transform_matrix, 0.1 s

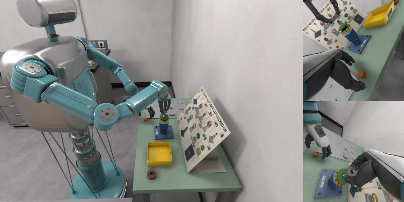R 547 -1 1003, 0 1 -100, 49 87 0, 29, tips 15 25 124, 21 70 125, 3 68 125. L 428 128 865, 0 0 -100, -92 39 0, 71, tips 15 -3 124, 21 -90 125, 4 -89 126. Base. Camera 482 -778 1552, -1 85 -53, 100 -1 -3
right matrix: -0.869 0.495 -0.003 0.547 0.495 0.869 0.006 -0.001 0.005 0.003 -1.000 1.003; gripper: 0.029; thumb: 0.015 0.025 0.124; index: 0.021 0.070 0.125; middle: 0.003 0.068 0.125
left matrix: -0.392 -0.920 0.002 0.428 -0.920 0.392 0.002 0.128 -0.003 -0.001 -1.000 0.865; gripper: 0.071; thumb: 0.015 -0.003 0.124; index: 0.021 -0.090 0.125; middle: 0.004 -0.089 0.126
base: 0.000 0.000 0.000

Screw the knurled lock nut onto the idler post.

right matrix: -0.868 0.496 -0.002 0.546 0.496 0.868 0.006 -0.001 0.004 0.004 -1.000 1.000; gripper: 0.014; thumb: 0.017 0.041 0.120; index: 0.020 0.057 0.122; middle: 0.004 0.064 0.124
left matrix: -0.391 -0.920 0.002 0.428 -0.920 0.391 0.002 0.128 -0.003 -0.001 -1.000 0.861; gripper: 0.069; thumb: 0.015 -0.007 0.124; index: 0.021 -0.087 0.125; middle: 0.004 -0.086 0.126
